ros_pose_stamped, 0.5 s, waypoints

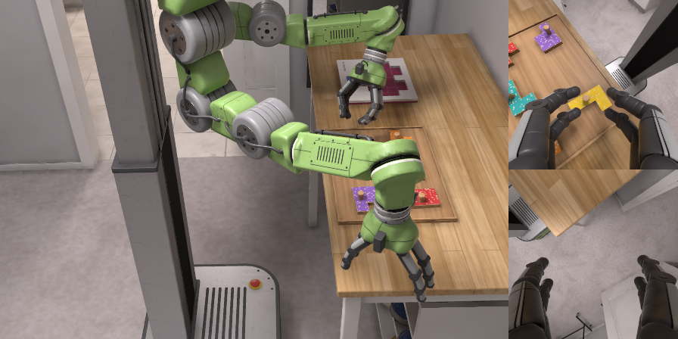R 426 -541 1068, 4 0 -100, 83 -56 3, 126, tips 18 -74 147, 18 74 147, -18 74 147, -18 -74 147. L 443 70 995, -32 -45 -83, -82 58 0, 37, tips 18 27 147, 18 -27 147, -18 -27 146, -18 26 146. Base. Camera 231 -1286 1923, -4 78 -63, 100 1 -4
right_pose: {position: {x: 0.4264, y: -0.5412, z: 1.0680}, orientation: {x: 0.882, y: 0.471, z: 0.019, w: 0.008}}
right_gripper: {position: 0.1261}
right_thumb: {thumb_x: 0.0184, thumb_y: -0.0738, thumb_z: 0.1467}
right_index: {index_x: 0.0184, index_y: 0.0736, index_z: 0.1467}
right_middle: {middle_x: -0.0184, middle_y: 0.0736, middle_z: 0.1467}
right_ring: {ring_x: -0.0184, ring_y: -0.0736, ring_z: 0.1467}
left_pose: {position: {x: 0.4426, y: 0.0696, z: 0.9951}, orientation: {x: 0.440, y: -0.850, z: 0.134, w: 0.256}}
left_gripper: {position: 0.0373}
left_thumb: {thumb_x: 0.0184, thumb_y: 0.0265, thumb_z: 0.1467}
left_index: {index_x: 0.0184, index_y: -0.0268, index_z: 0.1466}
left_middle: {middle_x: -0.0184, middle_y: -0.0268, middle_z: 0.1462}
left_ring: {ring_x: -0.0184, ring_y: 0.0265, ring_z: 0.1461}
base: {forward: 0.0000, left: 0.0000, turn_left: 0.000}

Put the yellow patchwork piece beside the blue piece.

right_pose: {position: {x: 0.4263, y: -0.5415, z: 1.0679}, orientation: {x: 0.882, y: 0.471, z: 0.019, w: 0.008}}
left_pose: {position: {x: 0.4364, y: 0.0421, z: 0.9858}, orientation: {x: 0.373, y: -0.881, z: 0.116, w: 0.268}}
left_gripper: {position: 0.0369}
left_thumb: {thumb_x: 0.0184, thumb_y: 0.0261, thumb_z: 0.1466}
left_index: {index_x: 0.0184, index_y: -0.0269, index_z: 0.1465}
left_middle: {middle_x: -0.0184, middle_y: -0.0269, middle_z: 0.1462}
left_ring: {ring_x: -0.0184, ring_y: 0.0266, ring_z: 0.1460}
base: {forward: 0.0001, left: 0.0000, turn_left: 0.000}
